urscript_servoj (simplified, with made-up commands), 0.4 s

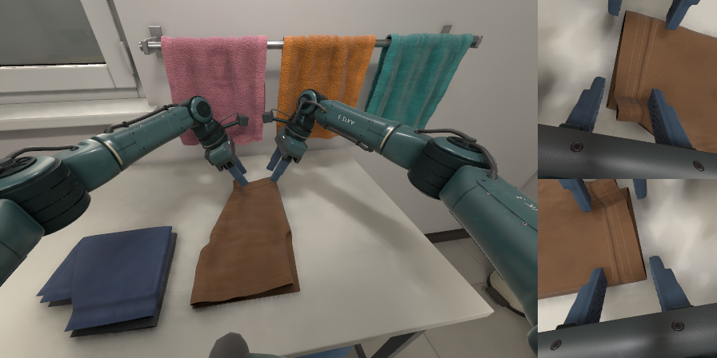R joints 86 23 -79 53 -74 82 -62, 607 -102 838, -2 46 -89, 100 2 -2, 47. L joints 87 7 -84 44 106 -77 -54, 606 -14 834, -2 -45 -89, -100 -1 2, 47. Torso joints 246. Base. Camera 115 -13 1188, 79 -12 -60, -15 -99 0
right: servoj([1.4927, 0.3963, -1.3873, 0.9311, -1.2913, 1.4303, -1.0738])
right: rq_move(147)
left: servoj([1.5262, 0.1176, -1.4604, 0.7749, 1.8532, -1.3467, -0.9399])
left: rq_move(146)
set_torso([0.246])
set_base([0.000, 0.000, 0.0000])

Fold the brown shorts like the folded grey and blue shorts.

right: servoj([1.4813, 0.3594, -1.3888, 0.8708, -1.2831, 1.4398, -1.0931])
left: servoj([1.5124, 0.0915, -1.4607, 0.7349, 1.8517, -1.3488, -0.9448])
left: rq_move(145)
